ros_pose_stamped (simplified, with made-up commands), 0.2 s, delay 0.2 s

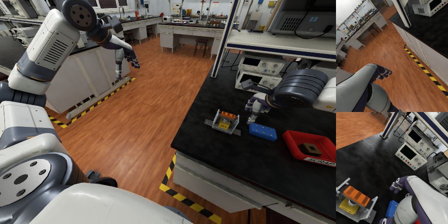R 578 -129 105, 1 1 -100, 100 0 1, 70, tips 15 4 124, 24 90 126, 7 89 126, -10 40 63, -22 39 58. L 467 392 242, 0 0 -100, -100 0 0, 96, tips 15 12 123, 21 -106 124, 4 -106 125, -13 -107 122, -28 -104 102. Base. Camera 124 36 449, 64 32 -70, 44 -90 0
right_pose: {position: {x: 0.5778, y: -0.1294, z: 0.1054}, orientation: {x: -0.708, y: -0.706, z: -0.005, w: 0.000}}
right_gripper: {position: 0.0705}
right_thumb: {thumb_x: 0.0155, thumb_y: 0.0040, thumb_z: 0.1243}
right_index: {index_x: 0.0238, index_y: 0.0897, index_z: 0.1256}
right_middle: {middle_x: 0.0068, middle_y: 0.0893, middle_z: 0.1256}
right_ring: {ring_x: -0.0097, ring_y: 0.0404, ring_z: 0.0633}
right_little: {little_x: -0.0216, little_y: 0.0387, little_z: 0.0581}
left_pose: {position: {x: 0.4667, y: 0.3916, z: 0.2420}, orientation: {x: 0.707, y: -0.707, z: 0.000, w: 0.000}}
left_gripper: {position: 0.0960}
left_thumb: {thumb_x: 0.0151, thumb_y: 0.0120, thumb_z: 0.1231}
left_index: {index_x: 0.0211, index_y: -0.1057, index_z: 0.1242}
left_middle: {middle_x: 0.0040, middle_y: -0.1062, middle_z: 0.1253}
left_ring: {ring_x: -0.0125, ring_y: -0.1069, ring_z: 0.1215}
left_little: {little_x: -0.0281, little_y: -0.1044, little_z: 0.1022}
base: {forward: 0.0000, left: 0.0000, turn_left: 0.000}

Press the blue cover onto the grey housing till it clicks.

right_pose: {position: {x: 0.6022, y: -0.2129, z: 0.0701}, orientation: {x: -0.705, y: -0.709, z: -0.001, w: 0.001}}
right_gripper: {position: 0.0708}
right_thumb: {thumb_x: 0.0155, thumb_y: 0.0036, thumb_z: 0.1243}
right_index: {index_x: 0.0237, index_y: 0.0900, index_z: 0.1256}
right_middle: {middle_x: 0.0060, middle_y: 0.0897, middle_z: 0.1257}
right_ring: {ring_x: -0.0097, ring_y: 0.0404, ring_z: 0.0653}
right_little: {little_x: -0.0215, little_y: 0.0387, little_z: 0.0587}
left_pose: {position: {x: 0.4667, y: 0.3919, z: 0.2420}, orientation: {x: 0.707, y: -0.707, z: 0.000, w: 0.000}}
base: {forward: 0.0000, left: 0.0001, turn_left: 0.000}
